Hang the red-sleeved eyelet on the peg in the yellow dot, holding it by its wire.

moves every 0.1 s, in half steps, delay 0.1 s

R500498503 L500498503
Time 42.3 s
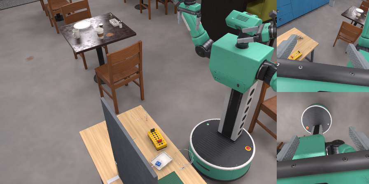C541 R556660574500600501430500572110e556648655 L615656530417534543547503588110e675710453

B504500495
B514499482
L499500502 B527497464
B538495448
R487504498 B546494438
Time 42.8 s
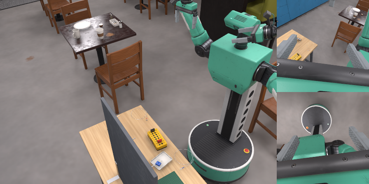C541 R550660576500600501435499576110e554648657 L606655529420534549553503585110e663711449

B550494433
B550494433
B544494440
B535495453
B523497469
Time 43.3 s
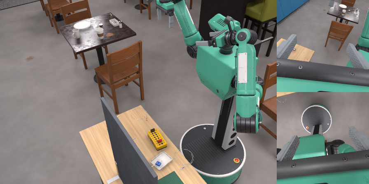C541 R523661587501600501454500589110e549648665 L567656529433534566571503571110e607710438

B510499486
L511498499
hold
hold
hold
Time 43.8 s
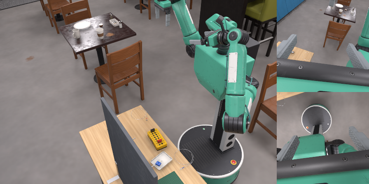C541 R522660591500600500458500591110e548648668 L564655531435534568573503568110e593710437

hold
hold
hold
hold
hold
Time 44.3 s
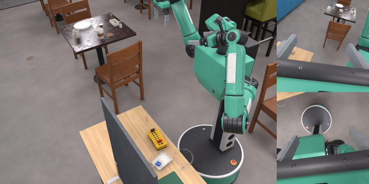C541 R521660591500600501458500591110e547648668 L562656530436534568573503568110e593711437

L497502501500498500460
L482522503504492495460
L467544506505486491460
L449566507509478486460
L438580510511474485466
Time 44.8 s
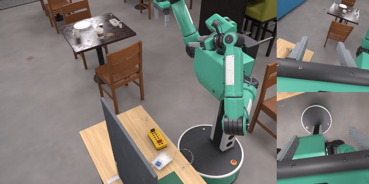C541 R521660591500600501458500591110e547648668 L557662531432535565568498573054e594713437

L432588510512470483500
L432590508512470481500
L432590508512470481500
L432590508512470483500
L434590509512470483500
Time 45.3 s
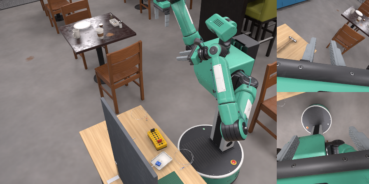C541 R521660591500600501458500591110e547648668 L539685533423541550545479587030e593721435

L436590509512470483500
L436590509510470480500
L438592510510470480500
L439592512512468481500
L443592513512468483500
